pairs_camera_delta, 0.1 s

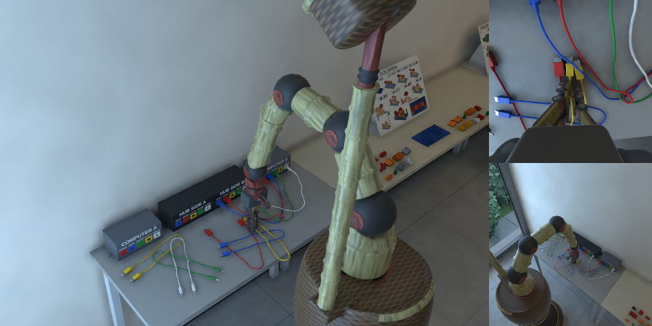R 32 240 2001, -2 79 61, 82 -34 47, 2. Base. Camera 1423, 3 -79 -61

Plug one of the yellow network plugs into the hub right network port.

position x=-6 y=-17 z=-17 rotation rx=+0.1 ry=+0.0 rz=-0.1 grip=-2 | base forward=+0 left=+0 turn_left=+0.0
